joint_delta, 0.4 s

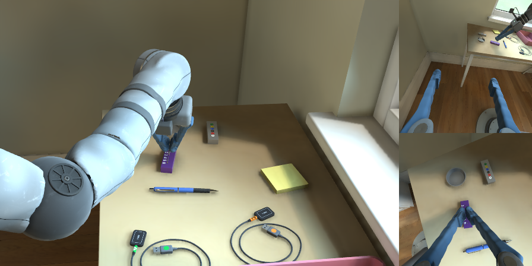R joints 56 27 -54 70 -143 81 -34, 711 -158 830, 34 30 -89, 67 -74 0, 0. L joints -9 44 15 121 -125 75 -48, 498 326 926, 63 -54 -56, -63 -77 4, 124. Camera 143 -815 1432, 59 59 -55, 73 -68 5

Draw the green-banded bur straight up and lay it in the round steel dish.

R511504497510502514503499
